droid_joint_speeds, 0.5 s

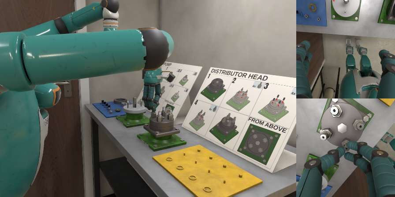R joints 101 36 -73 77 96 -92 -149, 517 -38 131, 0 1 -100, -86 -51 -1, 0, tips 0 -9 146, 12 11 147, -12 4 145. L joints 109 64 -67 99 -68 104 -27, 432 173 275, 0 0 -100, 0 -100 0, 126, tips 0 75 145, 12 -74 147, -12 -74 147. Torso joints 477. Base. Camera 109 -726 355, 48 85 -23, 87 -49 2

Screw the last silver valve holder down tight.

[0.04, 0.00, -0.08, -0.07, 0.06, 0.05, 1.83, 1.00, 0.000, 0.000, 0.002, 0.000, 0.000, 0.000, 0.000, 0.002, 0.000, -0.01, 0.00, 0.00, 0.00, 0.00, 0.00, 0.00, 0.00, 0.000, 0.000, 0.000, 0.000, 0.000, 0.000, 0.000, 0.000, 0.000, 0.001, 0.000, 0.000, 0.000]
